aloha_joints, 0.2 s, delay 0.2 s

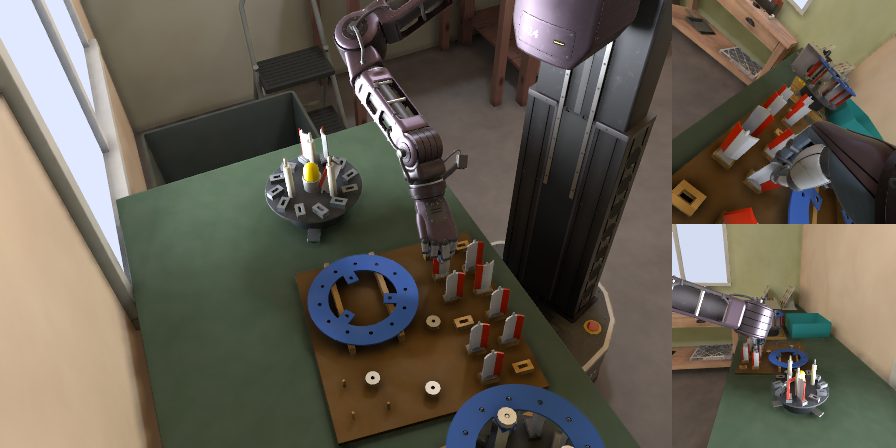R joints 70 22 -99 94 57 -40 21, 466 80 944, 0 0 -100, 46 89 0, 0, tips 12 33 105, 21 45 106, 6 45 106, -8 34 55, -18 33 50. Torso joints 791. Base. Camera 1050 578 1853, -40 -56 -73, -75 65 -9
[1.220, 0.377, -1.724, 1.644, 0.993, -0.706, 0.365, 0.00, 0.012, 0.033, 0.105, 0.021, 0.045, 0.106, 0.006, 0.045, 0.106, -0.008, 0.034, 0.055, -0.018, 0.033, 0.050, 0.791, 0.000, 0.000, 0.000]

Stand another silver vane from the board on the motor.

[1.323, 0.428, -1.696, 1.758, 1.066, -0.781, 0.396, 0.00, 0.013, 0.043, 0.102, 0.020, 0.040, 0.105, 0.005, 0.038, 0.104, -0.008, 0.034, 0.052, -0.017, 0.033, 0.048, 0.790, 0.000, 0.000, 0.000]
